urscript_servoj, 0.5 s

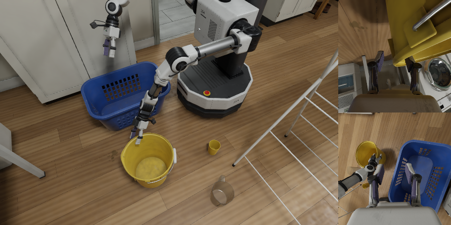R joints 139 -13 84 57 -33 134, 709 -61 622, 45 40 -80, 31 -91 -28, 52. L joints 91 -7 63 73 26 -67, 744 256 249, 58 35 -74, -20 94 29, 52. Torso joints 185. Camera 825 841 1254, -28 -53 -80, -89 46 0
servoj([2.4263, -0.2279, 1.4613, 1.0023, -0.5751, 2.3372]) # right
rq_move(116) # right
servoj([1.5922, -0.1258, 1.1011, 1.2802, 0.4519, -1.1607]) # left
rq_move(116) # left
set_torso([0.185])

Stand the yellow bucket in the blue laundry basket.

servoj([2.4256, -0.2278, 1.4605, 1.0015, -0.5756, 2.3378]) # right
servoj([1.5635, -0.1175, 1.0504, 1.3105, 0.4429, -1.2068]) # left
rq_move(222) # left
